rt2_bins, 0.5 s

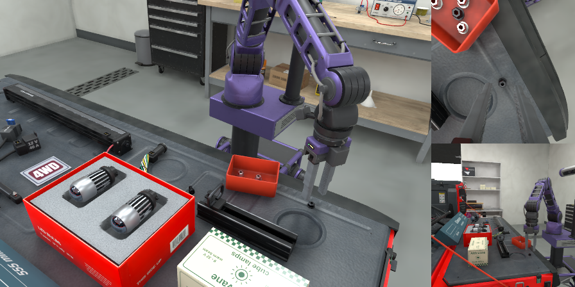R 381 421 913, 0 0 -100, -87 49 0, 32. Camera 936 556 1376, -67 -49 -55, -61 79 3

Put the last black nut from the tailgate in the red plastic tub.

0 129 129 109 128 128 138 153
